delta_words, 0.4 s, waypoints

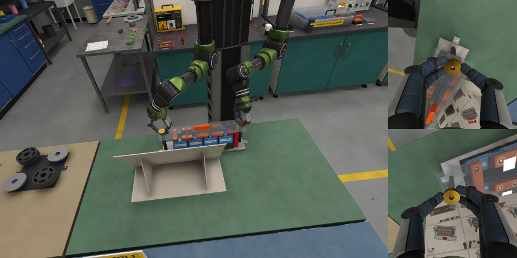R -207 710 752, 1 100 -1, 99 -2 -15, 22, tips 0 -23 145, 12 15 146, -12 16 147. L 179 710 786, 0 100 2, 36 2 -93, 22, tips 0 22 145, 12 -17 146, -12 -16 147. Base. Camera 859, -5 69 73, 100 7 0

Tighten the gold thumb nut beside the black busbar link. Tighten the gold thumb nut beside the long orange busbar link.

R left 1 up 2 near 1 tipaway 1 cw 41 tipleft 1 close 2t500499500i500501500m500501500 L up 1 near 1 tipnear 1 cw 41 close 1t500501500i500499500m500499500 B500500500
